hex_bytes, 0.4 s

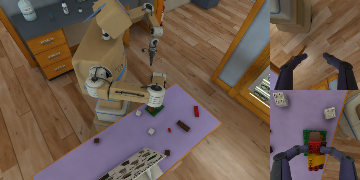R 151 1065 653, 1 100 1, -69 0 72, 26, tips 0 -23 129, 0 20 128. L 160 1054 1097, 0 100 0, 2 0 100, 43, tips 0 31 146, 0 -29 147. Base. Camera 1861, 2 80 60, 100 -2 0

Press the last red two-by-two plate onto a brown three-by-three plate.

7F87F579A800800800EA38007128878009508BF7F6800804800800800A6C800800800800800800800800800
